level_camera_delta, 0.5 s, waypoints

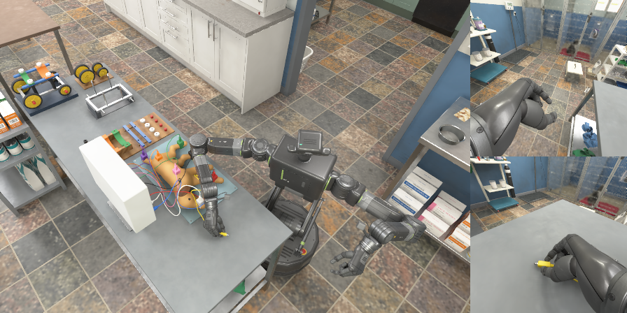R 2 1431 726, 48 86 -19, -36 0 -93, 2, tips 15 34 125, 16 60 126, 6 44 74, -10 40 66, -22 39 59. L 431 1195 477, -66 74 11, 16 0 99, 10, tips 15 -29 124, 15 -65 126, 6 -44 74, -10 -40 66, -21 -39 59. Base. Camera 1446, 3 76 65, 100 -5 0

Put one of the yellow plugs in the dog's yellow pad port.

R502489498500499501498t501514494i502487495m500500496r500500496l501501496 L500500500500500500499t500500501i501500500m500500500r500500500l501500500 B500500500
